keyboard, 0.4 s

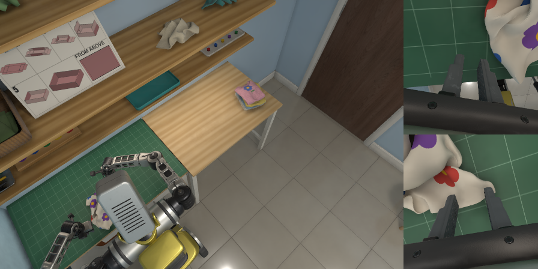R -630 1514 537, -32 92 -22, -57 0 82, 37. L -667 1493 247, 5 100 8, 90 -8 42, 20. Base. Camera 2303, -2 86 50, 100 3 0

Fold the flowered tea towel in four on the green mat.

R> d2 r2 s16 i2 e6 l2 z16 L> d2 r33 w6 i6 e13 l2 z13
